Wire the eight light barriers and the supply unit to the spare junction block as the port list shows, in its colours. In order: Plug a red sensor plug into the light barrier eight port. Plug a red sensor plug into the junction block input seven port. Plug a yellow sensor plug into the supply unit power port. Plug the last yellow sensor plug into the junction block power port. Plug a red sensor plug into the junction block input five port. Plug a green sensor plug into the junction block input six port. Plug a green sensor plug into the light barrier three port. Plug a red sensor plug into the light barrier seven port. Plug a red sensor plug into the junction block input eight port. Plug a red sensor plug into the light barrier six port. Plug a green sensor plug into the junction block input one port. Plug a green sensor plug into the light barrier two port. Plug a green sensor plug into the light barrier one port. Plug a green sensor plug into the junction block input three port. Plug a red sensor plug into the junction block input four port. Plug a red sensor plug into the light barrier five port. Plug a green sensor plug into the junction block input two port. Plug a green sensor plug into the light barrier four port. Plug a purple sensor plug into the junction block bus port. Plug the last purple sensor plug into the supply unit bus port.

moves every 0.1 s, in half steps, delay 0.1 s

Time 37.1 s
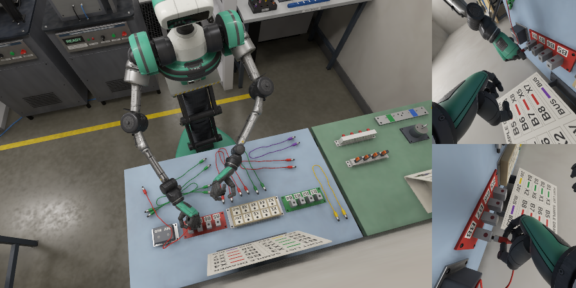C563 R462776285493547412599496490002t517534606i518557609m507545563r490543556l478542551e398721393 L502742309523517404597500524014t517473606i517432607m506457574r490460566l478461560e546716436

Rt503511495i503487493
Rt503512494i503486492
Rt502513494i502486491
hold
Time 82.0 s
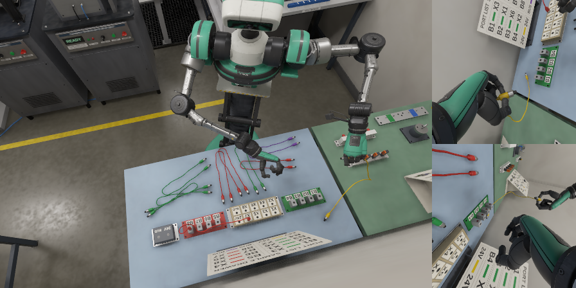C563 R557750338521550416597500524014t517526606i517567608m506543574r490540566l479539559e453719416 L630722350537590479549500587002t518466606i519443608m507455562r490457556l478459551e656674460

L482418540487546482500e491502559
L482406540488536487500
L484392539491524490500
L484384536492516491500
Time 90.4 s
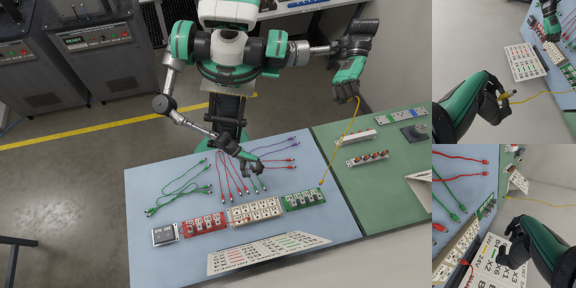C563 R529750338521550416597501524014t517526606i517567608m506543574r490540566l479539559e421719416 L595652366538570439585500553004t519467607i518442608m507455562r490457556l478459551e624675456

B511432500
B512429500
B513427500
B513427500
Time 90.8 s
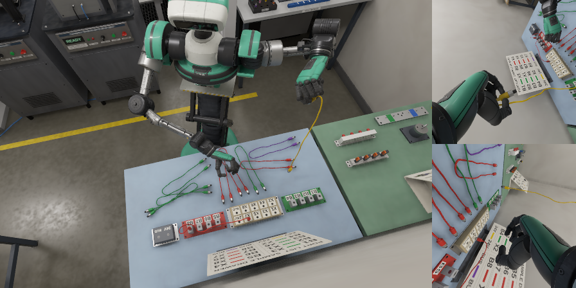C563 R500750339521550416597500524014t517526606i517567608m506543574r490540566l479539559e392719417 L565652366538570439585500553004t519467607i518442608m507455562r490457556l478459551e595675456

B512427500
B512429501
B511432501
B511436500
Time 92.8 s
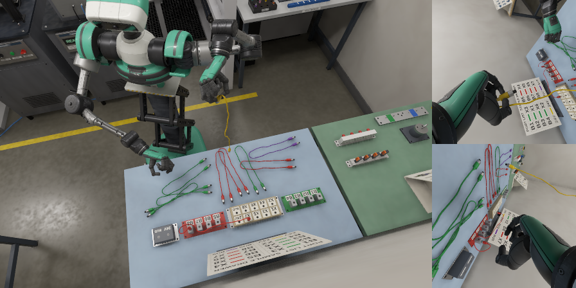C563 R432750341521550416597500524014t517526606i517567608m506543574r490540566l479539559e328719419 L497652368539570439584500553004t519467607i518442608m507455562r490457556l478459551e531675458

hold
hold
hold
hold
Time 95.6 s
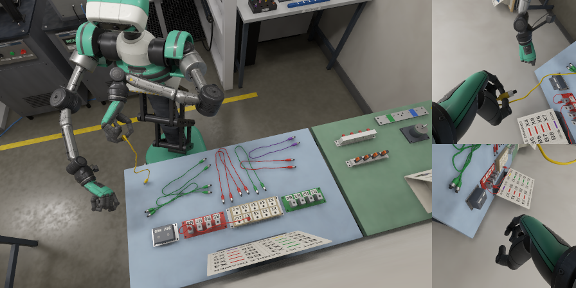C563 R379739296499550413600500499014t517526606i517567608m506543574r490540566l479539559e323704413 L414684344551559437578500562003t518467606i522443608m507455562r490457556l478459551e490681390

L529602415496498496500
R500500500 L530596411496498496500
L531594408495498497500
L531594408496498498500
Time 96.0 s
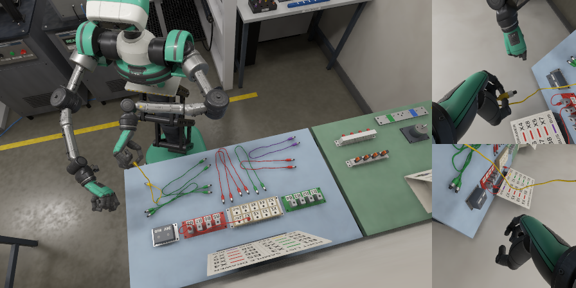C563 R379739296499550413600500499014t517526606i517567608m506543574r490540566l479539559e323704413 L420704326554556437577499564003t518467607i518443608m507455562r490457556l478459551e494690393

L533594408496498498500
L533592408495498497500e492526500
L532594410496498496500e483524496
L530596411497498497500e476528494
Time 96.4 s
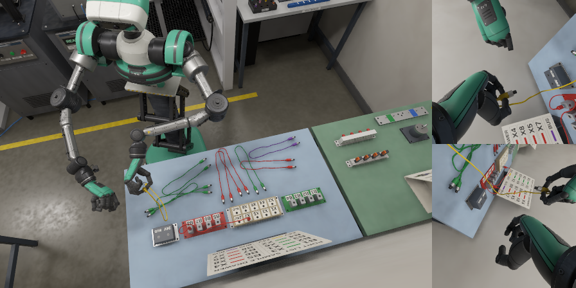C563 R380739296499550413600500499014t517526606i517567608m506543574r490540566l479539559e323704413 L426724307556553436575500566003t518467607i518443608m507455562r490457556l478459551e491696392

L529598415496498498500
L528604421495498497500
L525610429495498497500
L522612437496498498500
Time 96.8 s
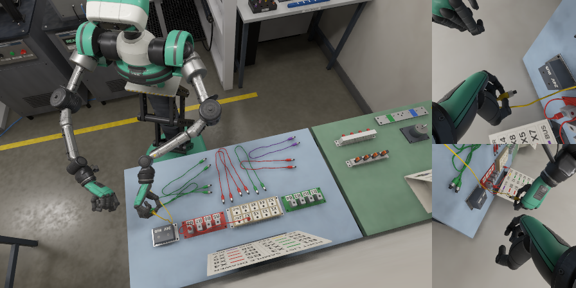C563 R379739296499550413600500499014t517526606i517567608m506543574r490540566l479539559e323704413 L432744290559550437573499568003t518467607i518443608m507455562r490457556l478459551e482704391

L517608447496498498500
L514596458497498497500
L510572472
L507544483
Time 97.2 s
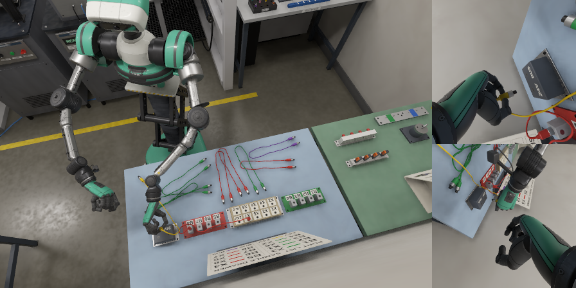C563 R379739296499550413600500499014t517526606i517567608m506543574r490540566l479539559e323704413 L435765280562547437572499570003t518467607i518443608m507455562r490457556l478459551e468712391

L505520493499500501500
Lt502489495i502511494
L503500500t502493497i501507496
Lt502494498i501506497
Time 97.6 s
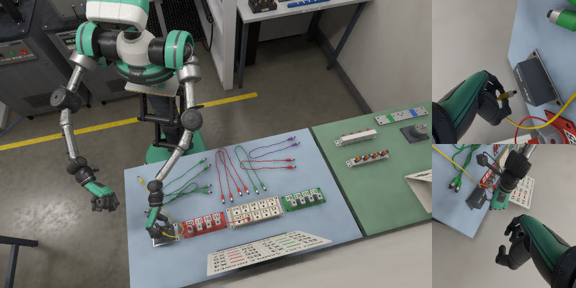C563 R380739296499550413600500499014t517526606i517567608m506543574r490540566l479539559e323704413 L436769278562547437572500570003t519467607i518443608m507455562r490457556l478459551e466713391

hold
hold
L509504498503500497500t500494497
L516510494505500493500
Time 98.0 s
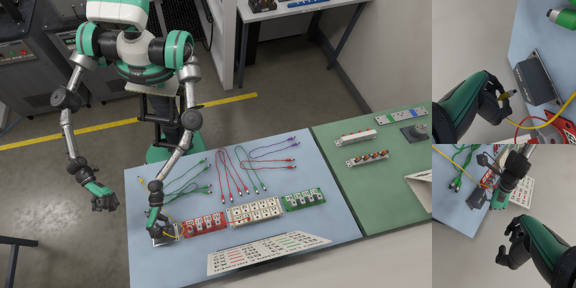C563 R379739296499550413600500499014t517526606i517567608m506543574r490540566l479539559e323704413 L436770278562547437572500570004t520467607i518443608m507455562r490457556l478459551e466713391

L514510495505500493500
L506510497506500495500
L504508499
L501506499
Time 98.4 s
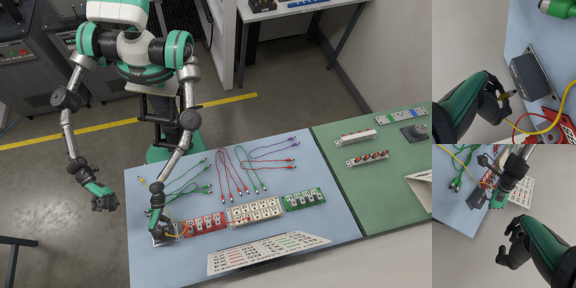C563 R380739296499550413600500499014t517526606i517567608m506543574r490540566l479539559e323704413 L438772277564547439572494570003t520467607i518443608m507455562r490457556l478459551e464713390

L500504500
L499506501
L501508501
L500508503
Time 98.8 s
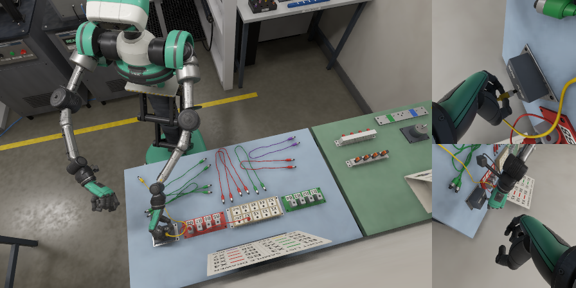C563 R380739296499550413600500499014t517526606i517567608m506543574r490540566l479539559e323704413 L438773277564547439572494570003t519467607i518443608m507455562r490457556l478459551e462713391

L501512504t501493497i501508496
L503516503t502491496i502509495
L501516501t502490495i502510494
Lt502489495i502511494
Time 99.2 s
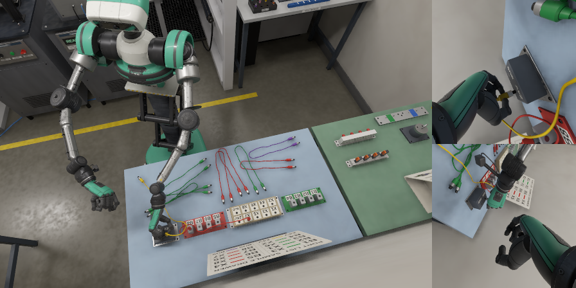C563 R379739297499550413600500499014t517526606i517567608m506543574r490540566l479539559e323704413 L438774278564547438572494570003t519467606i518443608m507455562r490457556l478459551e462714391

L501508499501500499500t501487494i502512493
Li503512493
Lt502487494
hold
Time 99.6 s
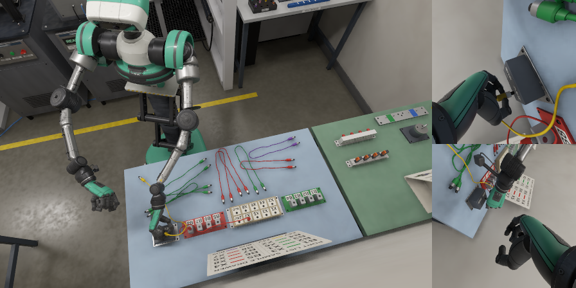C563 R379739297499550413600500499014t517526606i517567608m506543574r490540566l479539559e323704413 L438775277564547439572493570003t519466606i518443607m507455562r490457556l478459551e461714391

L503502500
L501496499
L501492499
L501490499t501489495i502511494e506490495
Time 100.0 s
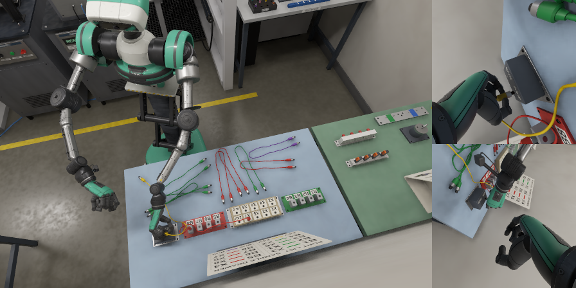C563 R380739296499550413600500499014t517526606i517567608m506543574r490540566l479539559e323704413 L438774277564547439572493569003t520467606i519443607m507455562r490457556l478459551e462713391

L501490499t500493497i501507496
Lt500495498i501506497
L501498501
hold
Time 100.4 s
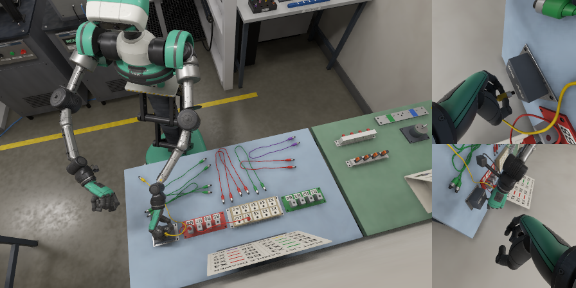C563 R379739296499550413600500499014t517526606i517567608m506543574r490540566l479539559e323704413 L438773277564547439572493569003t520467607i518442607m507455562r490457556l478459551e463712390

hold
hold
L498500504
L497502505
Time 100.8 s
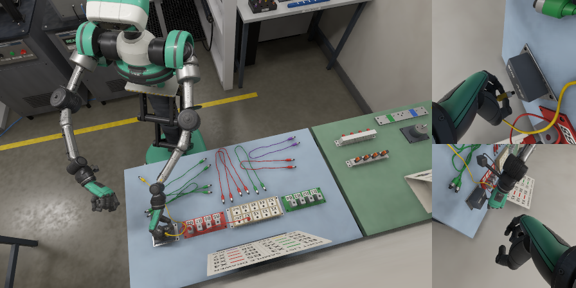C563 R380739296499550413600500499014t517526606i517567608m506543574r490540566l479539559e323704413 L439773277564547439572493570003t520467607i518442607m507455562r490457556l478459551e463712390

L498504504
L497504503
L499506501
L501506501
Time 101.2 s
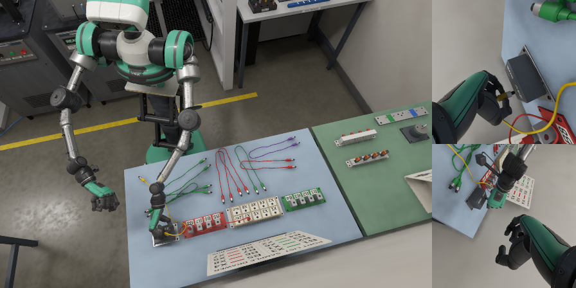C563 R380739296499550413600500499014t517526606i517567608m506543574r490540566l479539559e323704413 L438774278564547439572493570003t520467607i518442607m507455562r490457556l478459551e463713390

L501506501
L501506501
L503506500
L506506497t500493497i501507497
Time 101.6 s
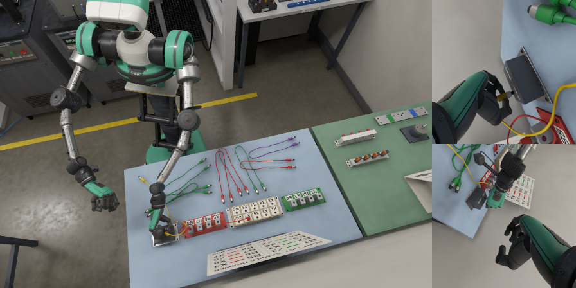C563 R379739297499550413600500499014t517526606i517567608m506543574r490540566l479539559e323704413 L438775278564547439572493570003t520467607i518442607m507455562r490457556l478459551e462713391

L506510497t500492496i501508496
L504512499t501491495i502510495
L501512501t501489495i502511494
Lt501488495i502512494
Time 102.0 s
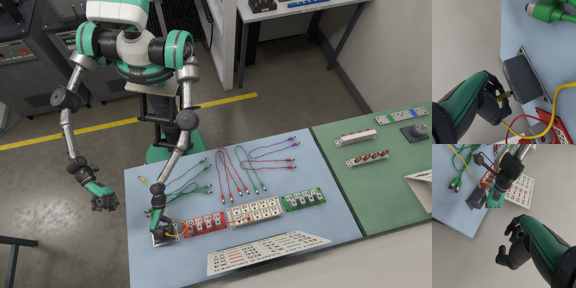C563 R379739297499550413600500499014t517526606i517567608m506543574r490540566l479539559e323704413 L439776278564547439572493570003t519466606i518442607m507455562r490457556l478459551e461714391

Lt502487494i503513493
hold
L504508499t502485492i503515491
L507514499t502480489i504519488
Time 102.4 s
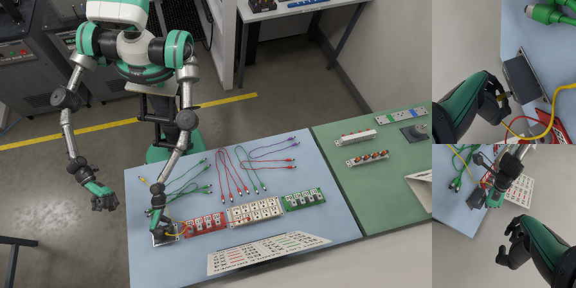C563 R379739297499550413600500499014t517526606i517567608m506543574r490540566l479539559e323704413 L438776278564547439572494569002t519466606i518443607m507455562r490457556l478459551e461714391

L508522500t503479488i505520487
L510532502
L510538502t504480489
L508536503t503480489
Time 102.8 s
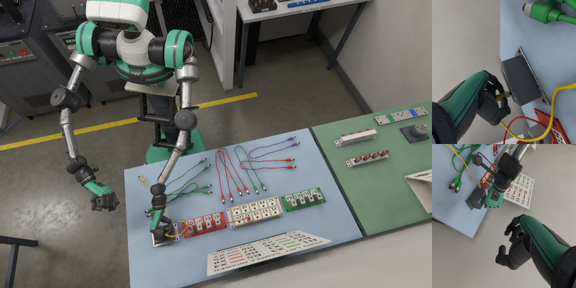C563 R379739297499550413600500499014t517526606i517567608m506543574r490540566l479539559e323704413 L439777277564547439572494570001t517465605i518442607m507455562r490457556l478459551e457715391

L508524500
L506516500
L501504501
L501498501
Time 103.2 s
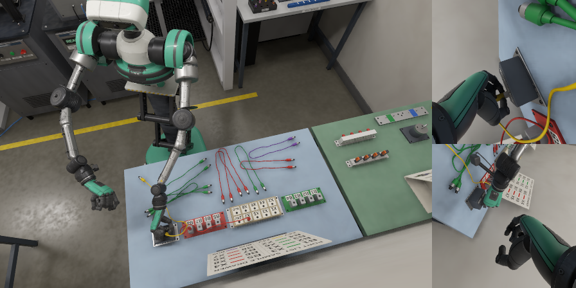C563 R379739297499550413600500499014t517526606i517567608m506543574r490540566l479539559e323704413 L439778278563547439572494570001t516465604i518442607m507455562r490457556l478459551e459715391

L501496501
L501496501
L500496500
hold
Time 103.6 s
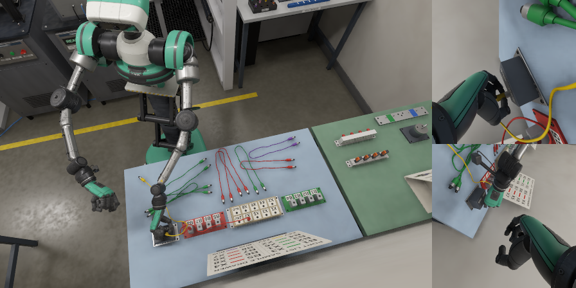C563 R380739296499550413600500499014t517526606i517567608m506543574r490540566l479539559e323704413 L439778278564547439572493570001t517465605i518442608m507455562r490457556l478459551e460714391

hold
hold
L501504501
L503510503
L504516502
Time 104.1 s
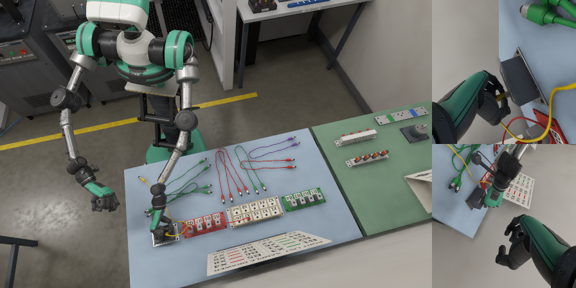C563 R380739296499550413600500499014t517526606i517567608m506543574r490540566l479539559e323704413 L439778278564547439572493570001t517465605i518442608m507455562r490457556l478459551e459715391

L504522502
L505522503
L507520505
L505520506
